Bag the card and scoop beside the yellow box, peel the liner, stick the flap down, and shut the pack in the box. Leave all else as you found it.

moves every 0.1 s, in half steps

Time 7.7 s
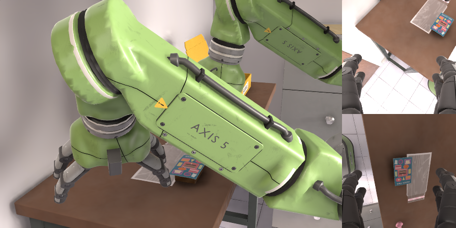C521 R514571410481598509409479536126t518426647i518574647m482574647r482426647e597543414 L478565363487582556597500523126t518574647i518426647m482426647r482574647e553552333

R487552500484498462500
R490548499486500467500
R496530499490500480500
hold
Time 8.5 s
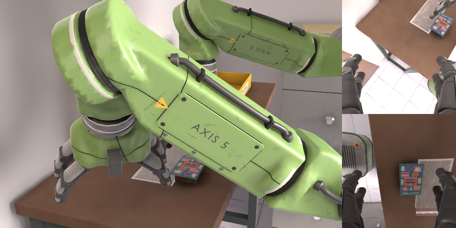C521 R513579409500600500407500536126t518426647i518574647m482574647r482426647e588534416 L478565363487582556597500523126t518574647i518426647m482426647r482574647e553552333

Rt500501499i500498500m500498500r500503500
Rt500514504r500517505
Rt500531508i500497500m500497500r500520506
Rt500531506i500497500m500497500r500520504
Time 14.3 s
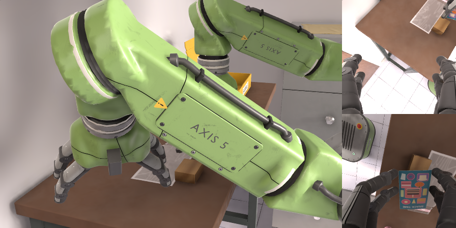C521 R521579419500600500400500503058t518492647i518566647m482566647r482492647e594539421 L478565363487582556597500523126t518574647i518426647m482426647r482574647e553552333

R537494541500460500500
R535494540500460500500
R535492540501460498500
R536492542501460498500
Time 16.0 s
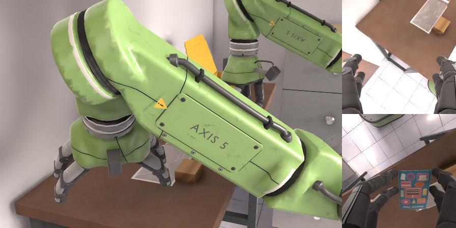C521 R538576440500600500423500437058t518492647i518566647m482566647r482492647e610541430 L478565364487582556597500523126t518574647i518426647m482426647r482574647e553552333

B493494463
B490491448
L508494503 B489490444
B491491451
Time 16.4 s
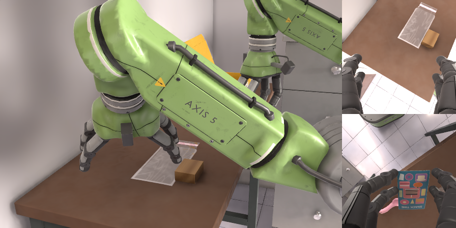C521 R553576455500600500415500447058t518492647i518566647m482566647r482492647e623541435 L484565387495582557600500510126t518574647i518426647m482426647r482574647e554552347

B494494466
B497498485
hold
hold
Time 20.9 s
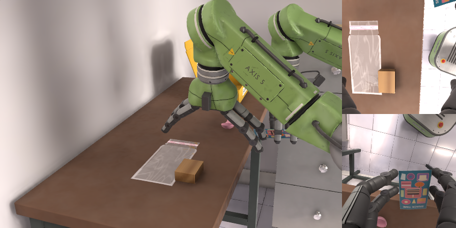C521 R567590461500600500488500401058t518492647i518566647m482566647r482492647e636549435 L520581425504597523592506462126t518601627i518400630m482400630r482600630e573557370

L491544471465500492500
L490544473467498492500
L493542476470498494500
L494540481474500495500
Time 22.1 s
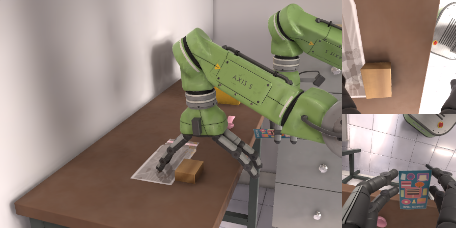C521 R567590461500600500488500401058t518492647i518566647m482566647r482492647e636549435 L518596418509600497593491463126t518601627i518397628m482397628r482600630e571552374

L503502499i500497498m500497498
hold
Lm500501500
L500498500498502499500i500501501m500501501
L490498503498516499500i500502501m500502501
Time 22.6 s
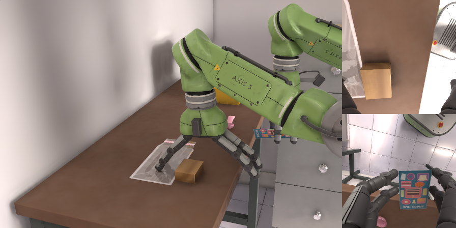C521 R567590461500600500488500401058t518492647i518566647m482566647r482492647e636549435 L518596418509600496592490463126t518601627i518396627m482397628r482600630e571552374

Re497502501 L483500507501530498500i500502501e483482513
L478498507501538498500i500502501m500502501e480478514
L478500507500540500500e481480517
L476502507500540500500m500499499e479490518
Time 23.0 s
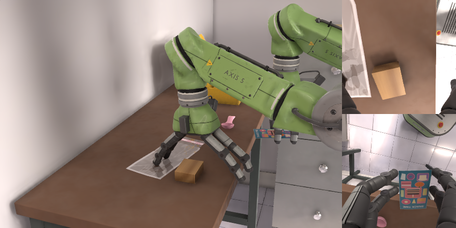C521 R567590461500600500488500401058t518492647i518566647m482566647r482492647e636549435 L513595420508600494581490442126t518601627i518399630m482400630r482600630e568549377

L476502507498540499500e479492516
L476500507498540499500m500497498
L480500508499540497500i500498498
L483500505499540497500
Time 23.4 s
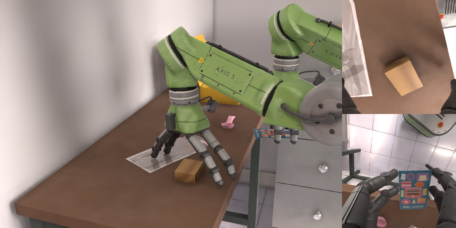C521 R567590461500600500488500401058t518492647i518566647m482566647r482492647e636550435 L508595421506600492561490421126t518601627i518399629m482397628r482600630e564547379

L489500502498540499500i500497498m500501500
L496500499500540500500
R504500495 L503500499500540500500
R509500475e513492488 L506500496498538499500i500501501e501506503
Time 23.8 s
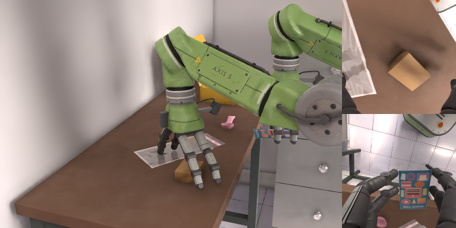C521 R567590461500600500488500401058t518492647i518566647m482566647r482492647e636550435 L506596421504600491536491407126t518601627i518396627m482400630r482600630e563548380

R513500452e523492478 L506500496497538501500m500497498
R516500438e526498475 L506500496498540499500
R516500436e523502476 L506500496498540499500m500497498
R516498438e523500478 L504498495500540500500
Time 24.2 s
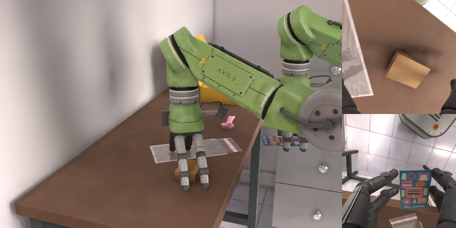C521 R570590449500600500488500401058t518492647i518566647m482566647r482492647e641549430 L507596421501599490508490401126t518601627i518397628m482397628r482600630e565551380

R515500440e522500480 L506498496500538500500m500501501
R516500438 L506498496500538500500i500501501
R516500438 L506498496499538502500
R516500438 L506498496499540502500
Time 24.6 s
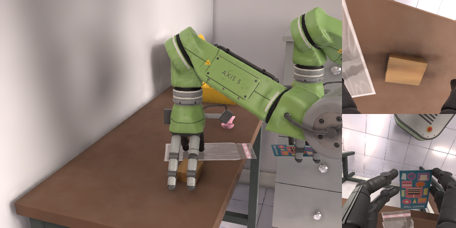C521 R573590436500600500488500401058t518492647i518566647m482566647r482492647e646549425 L507596420498600490480490403126t518601627i518397628m482397628r482600630e566553379

R514500441 L506498496498536499500
R511500464 L503498497498522499500i500501500
R505500487 L501500498500508500500
hold
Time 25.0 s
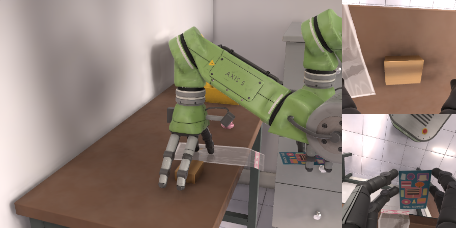C521 R575590428500600500488500401058t518492647i518566647m482566647r482492647e649549423 L508596419496599491463490408126t518601627i518398629m482397628r482600630e567555378

hold
hold
Li500499499
hold
L502498501498500499500
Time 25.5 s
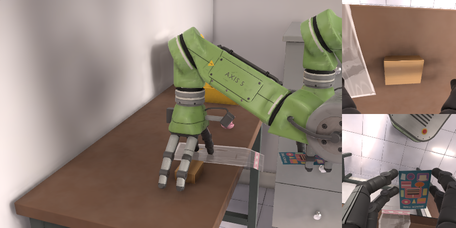C521 R575590429500600500488500401058t518492647i518566647m482566647r482492647e648549423 L507596419497600491463490407126t518601627i518399629m482397628r482600630e567555378

L502498501497502497500i500498499
L500500500498506495500
L497498501497508497500i500499499
L495498502498508499500i500501500
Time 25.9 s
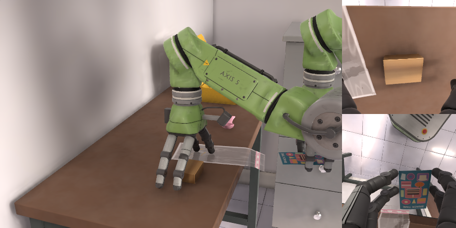C521 R575590429500600500488500401058t518492647i518566647m482566647r482492647e648549423 L507596419499599489459490409126t518601627i518397628m482397628r482600630e566553379

L495498502499510502500
L495500502500510500500m500502501
L495498502500510500500i500499499
L495498502499508502500i500498499
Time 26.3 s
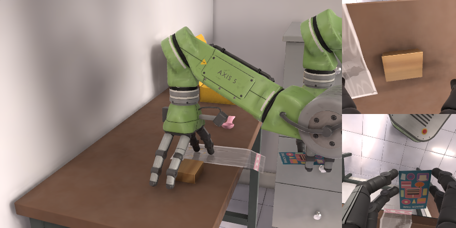C521 R575590429500600500488500401058t518492647i518566647m482566647r482492647e648549423 L505595420499599490453491412126t518601627i518399629m482399629r482600630e565553380

hold
hold
L503500499498500499500i500501500m500499499
hold
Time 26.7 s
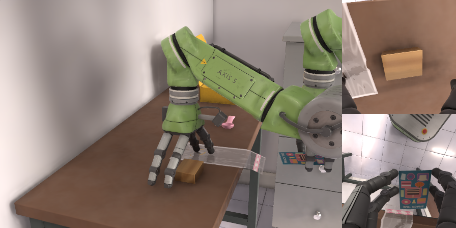C521 R575590429500600500488500401058t518492647i518566647m482566647r482492647e648549423 L505595420498599490452490413126t518601627i518398629m482399629r482600630e564553380

Le503490499
Lm500499499
L503500499m500498499
hold
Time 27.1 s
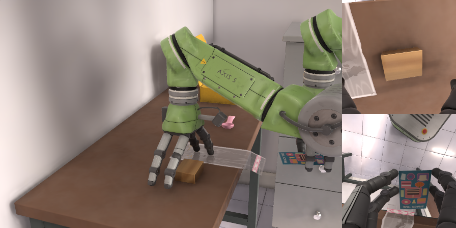C521 R575590429500600500488500401058t518492647i518566647m482566647r482492647e648549423 L505596420499599490452490413126t518601627i518400630m482398629r482600630e564552380

Lm500499499
Li500497498m500501500
R499500502
R483506507 Li500497498
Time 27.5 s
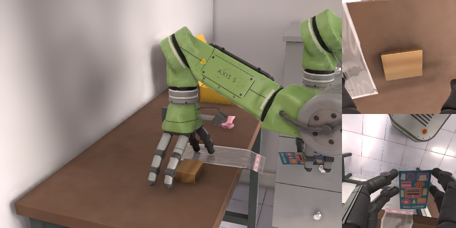C521 R574590429500600500488500401058t518492647i518566647m482566647r482492647e648549423 L505595420499599490452490413126t518601627i518397628m482398629r482600630e564552380

R466514513 Li500500499
R463516515 Li500501501m500499499
R471512511
R478510507 Lm500498499
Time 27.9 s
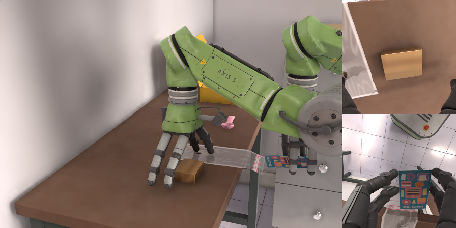C521 R567593431501600500488500401058t518492647i518566647m482566647r482492647e642549424 L505596420499599490452491413126t518601627i518397628m482398629r482600630e564552380

R485508507501498503500
R487510506
R490508505
R492504506 Lm500501501
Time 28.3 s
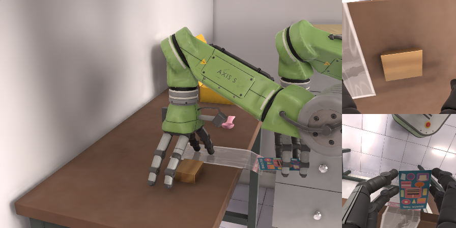C521 R564595433500600500489500401058t518492647i518566647m482566647r482492647e639550425 L505596420498599490452490413126t518601627i518397629m482396627r482600630e564552380

R492500504 Lm500502501
R493498502
R493498502 Lm500502501
hold
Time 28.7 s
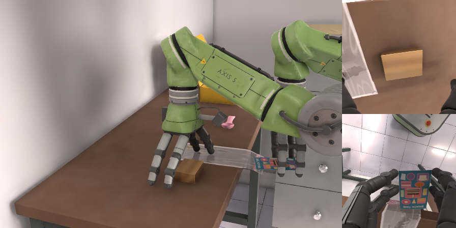C521 R562595433500600500489500401058t518492647i518566647m482566647r482492647e637550425 L505596420498599490452490413126t518601627i518397629m482398629r482600630e564552380

Lm500501500
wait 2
Lm500499499
Lm500498498
R499498502 Lm500497498
R497498503 Lm500497498
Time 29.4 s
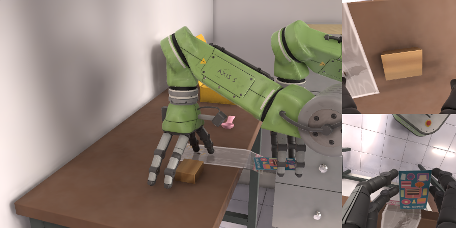C521 R562595434500600500489500401058t518492647i518566647m482566647r482492647e637550425 L505595420499599490452491413126t518601627i518397629m482399629r482600630e564552380

R497498503 Lm500497498
R497498503
R497498501
R497498501 Lm500501501
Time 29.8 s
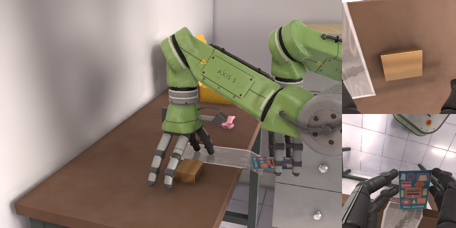C521 R561595434500600500489500401058t518492647i518566647m482566647r482492647e636550425 L505596420498599489452490413126t518601627i518397629m482396627r482600630e564552380

R497496501 Lm500502501
R497496503
R497496501 Lm500502501
R497496501
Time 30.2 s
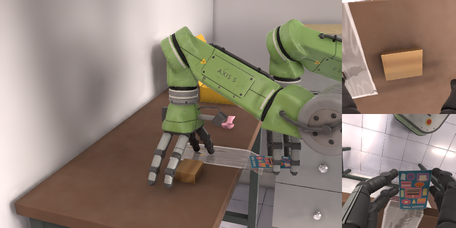C521 R560595435500600500489500401058t518492647i518566647m482566647r482492647e635549426 L505595420498599490452490413126t518601627i518397629m482398629r482600630e564552380

R497496501
R497496503
R497498503 Lm500499499
R497498501
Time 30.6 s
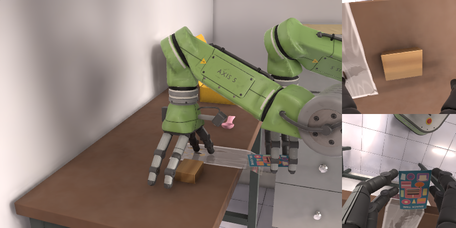C521 R559594435500600500489500401058t518492647i518566647m482566647r482492647e634549426 L505595420499599490452490413126t518601627i518397629m482399629r482600630e564552380

hold
Lm500499499
hold
hold
R510498497 Lm500498499
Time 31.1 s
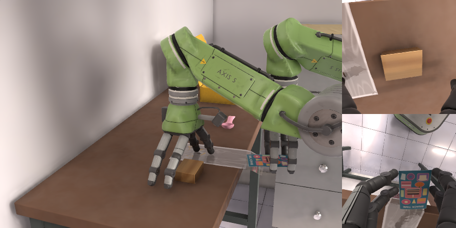C521 R559594435500600500489500401058t518492647i518566647m482566647r482492647e633548426 L505596420499599490452490413126t518601627i518397629m482398629r482600630e564552380

R518498491
R523500489
R524500492
R524498492 L504498499m500502501
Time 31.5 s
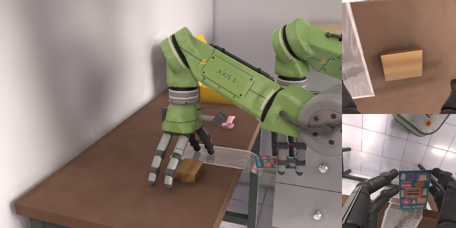C521 R563594433500600500489500401058t518492647i518566647m482566647r482492647e637549425 L505596420498599489452490413126t518601627i518397629m482396627r482600630e564552380

R522498491 L505498498
R515500495 L507498498m500502501
L507498498m500502501
L505500498
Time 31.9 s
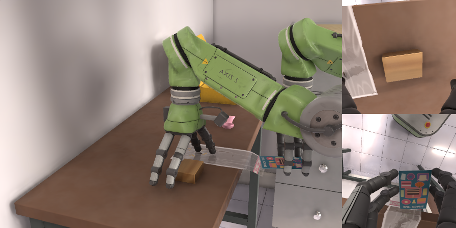C521 R565594432500600500489500401058t518492647i518566647m482566647r482492647e640550425 L506595420498599490452490413126t518601627i518397629m482399629r482600630e565552380

hold
Lm500499499
hold
Lm500498498
hold
R500500500
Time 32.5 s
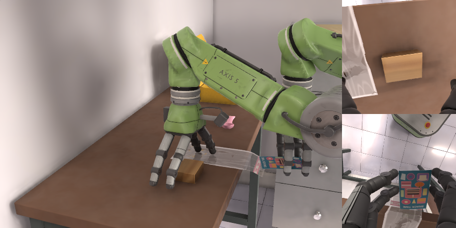C521 R565594432500600500489500401058t518492647i518566647m482566647r482492647e640550425 L506595420499599490452491413126t518601627i518397629m482399629r482600630e565553379

R500504500 Lm500498498
R497508501
R496508501
R495506502 Lm500497498
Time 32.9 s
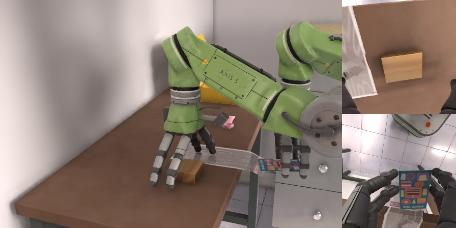C521 R564596433500600500489500401058t518492647i518566647m482566647r482492647e639550425 L506596420499599490452491413126t518601627i518397629m482399629r482600630e565553379

R497502503
R497500503 Lm500498498
R495498502
R495498502 Lm500501501
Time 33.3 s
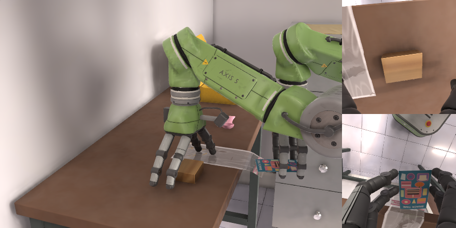C521 R563596433500600500489500401058t518492647i518566647m482566647r482492647e638550425 L506596420498599490452490413126t518601627i518397629m482397628r482600630e565553380

Lm500501501
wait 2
R501500498 Lm500502501
R501502498
R498502499 Lm500502501
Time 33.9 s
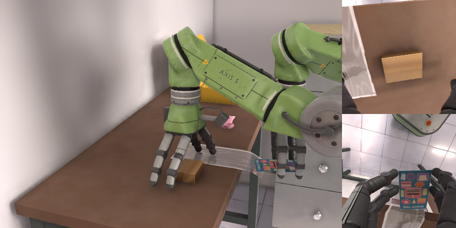C521 R562597433500600500489500401058t518492647i518566647m482566647r482492647e637550425 L506596420498599490452490413126t518601627i518397629m482398629r482600630e565553380

R497500501
R496498501
R496498501
R497498503 Lm500499499
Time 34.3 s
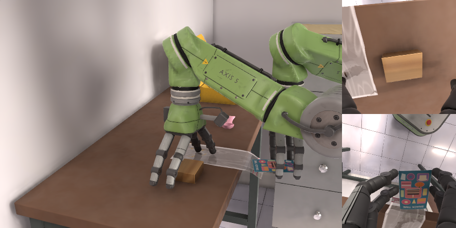C521 R561597433500600500489500401058t518492647i518566647m482566647r482492647e636550425 L506595420499599490452491413126t518601627i518397629m482399630r482600630e565553379

R497498503
R497496501 Lm500498499
R497496501 Lm500498499
Lm500499499
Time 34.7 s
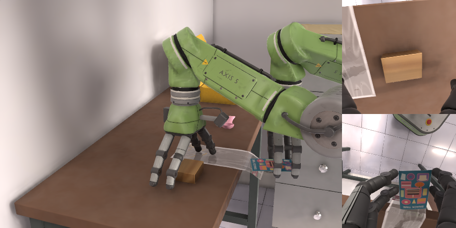C521 R560596434500600500489500401058t518492647i518566647m482566647r482492647e635550425 L506596420499599490452490413126t518601627i518397629m482397628r482600630e565553379

hold
hold
R502496501
R499494504
R498494506
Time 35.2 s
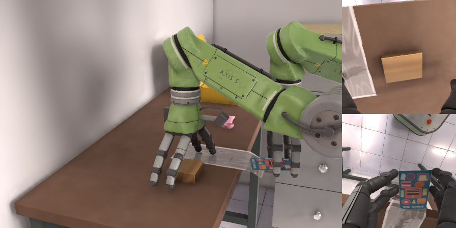C521 R560596434500600500489500401058t518492647i518566647m482566647r482492647e635549426 L506596420498599490452490413126t518601627i518397629m482397628r482600630e565553380

R498496506
R500496506
R500496506500502500500
R500498506500504500500
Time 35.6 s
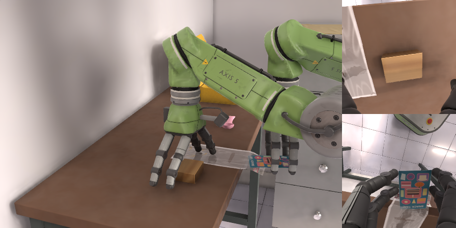C521 R559595436500600500488500401058t518492647i518566647m482566647r482492647e634549426 L506596420498599490452490413126t518601627i518397629m482397628r482600630e565553379

R498498506500508500500
R497498503500516500500
R496496499500522500500 Lm500501500
R496498494500522500500
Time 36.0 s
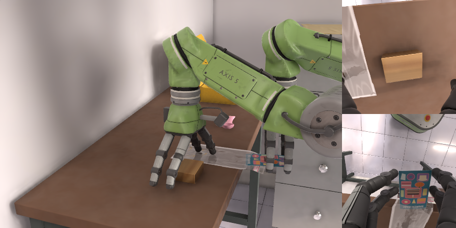C521 R558595436500600500478500402058t518492647i518566647m482566647r482492647e633548426 L506596420498599490452490413126t518601627i518397629m482398629r482600630e565553379

R494498492499520502500
R494498492499518502500 Lm500499499
R494498492500518500500 Lm500498498
Lm500497498
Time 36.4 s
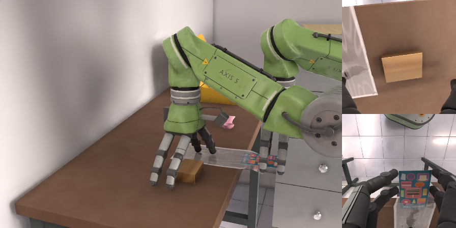C521 R557595435500600500465500406058t518492647i518566647m482566647r482492647e632547426 L506595420499600490452491413126t518601627i518397629m482399630r482600630e565553379

R501500498500504500500
R503500499 Lm500498498
hold
hold
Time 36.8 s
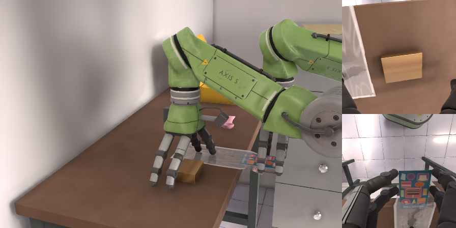C521 R557595434500600500463500407058t518492647i518566647m482566647r482492647e632547426 L506596420498599490452490413126t518601627i518397629m482397628r482600630e565553379

hold
R502496501 Lm500499499
R502492501
R502490501
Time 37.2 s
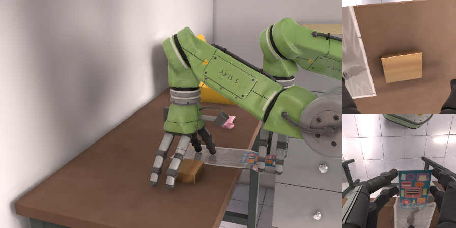C521 R557594435500600500463500407058t518492647i518566647m482566647r482492647e632546426 L506596420499599490452490413126t518601627i518397629m482398628r482600630e565553379

R503490499
R503490499
R500490500
R495494502 L495500502
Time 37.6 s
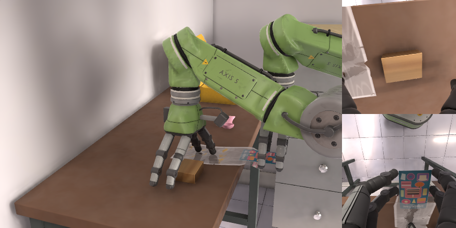C521 R556592435500600500463500407058t518492647i518566647m482566647r482492647e632545426 L506596420498599490452490413126t518601627i518397629m482398628r482600630e565553379

R489496507 L488500504
R485498507 L485500507
R483498507 L485500507
R483498507 L485498507
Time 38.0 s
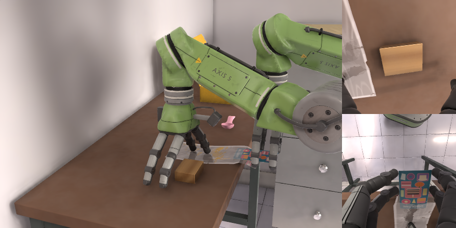C521 R553592436500600500463500407058t518492647i518566647m482566647r482492647e628544427 L502596421499599490452491413126t518601627i518397629m482397628r482600630e563551381

R485498507 L485498505
R485498505e482504504 L483498505e492492506
R485500505 L483500505e486486510
R485498507 L485500507
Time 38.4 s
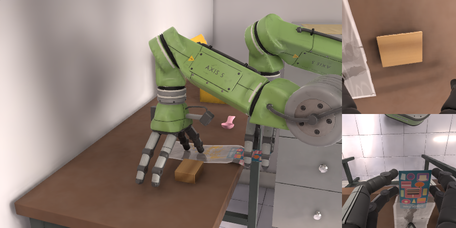C521 R550592437500600500463500407058t518492647i518566647m482566647r482492647e625544427 L499596422499599490452491413126t518601627i518397629m482397628r482600630e560549382

R485498507 L485498507
R485500507 L485500505
R487498506 L486500504
R492500504 L492500504
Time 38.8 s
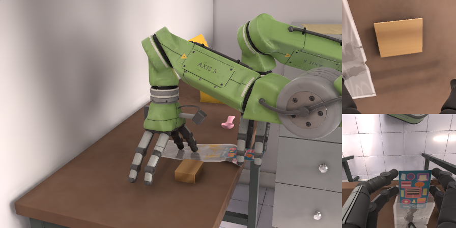C521 R546592439500600500463500407058t518492647i518566647m482566647r482492647e621543428 L495596424499599490452491413126t518601627i518397629m482397628r482600630e557546384

hold
R502502501
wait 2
Lm500501500
Ri500503501m500503501
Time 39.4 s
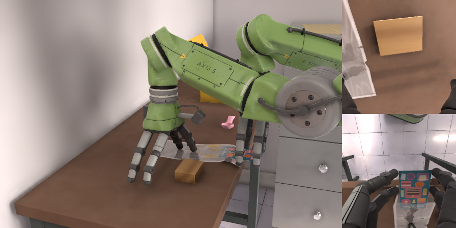C521 R546593439500600500463500407058t518492647i518566647m482566647r482492647e621543428 L495596424499599490452491413126t518601627i518397629m482398628r482600630e557546384

hold
Ri500503500m500503500 Lm500499499
Ri500505499m500505499
hold
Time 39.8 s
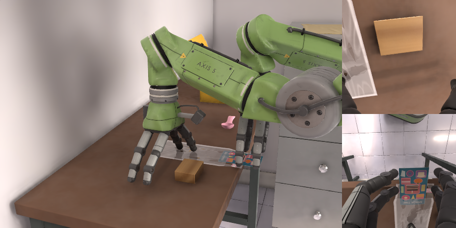C521 R546593439500600500463500407064t518492647i518572647m482572647r482492647e621543428 L495596424499600490452491413126t518601627i518397629m482399629r482600630e557546384

L503500499m500498499
Lm500498499
hold
hold
